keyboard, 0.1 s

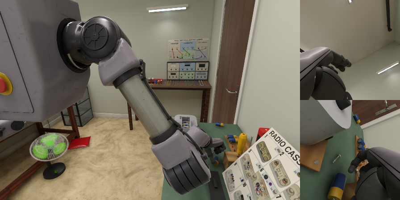R 316 552 604, 42 88 -22, 57 -7 82, 38, tips 15 10 115, 24 83 117, 5 44 74, -11 40 66, -27 38 59. L -542 209 735, 30 16 94, 1 98 -18, 96, tips 15 12 123, 26 -105 124, 5 -106 125, -16 -106 122, -40 -102 103. Base. Camera 590, -1 35 94, 100 4 0

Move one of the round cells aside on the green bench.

R> f6 x1
